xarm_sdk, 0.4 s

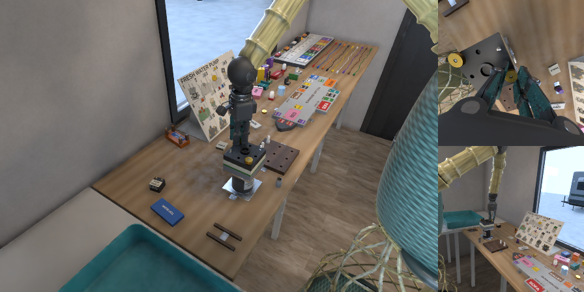R 613 69 194, 0 1 -100, 82 -57 -1, 22. Base. Camera 193 676 744, 50 -60 -63, -77 -64 0
arm.set_servo_cartesian([612.9, 68.8, 194.0, -179.7, -0.2, 54.9])
arm.set_gripper_position(165)
base.move(0.0, 0.0, 0.0)

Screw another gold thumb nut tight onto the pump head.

arm.set_servo_cartesian([611.6, 67.4, 193.8, -180.3, 0.2, 6.8])
arm.set_gripper_position(91)
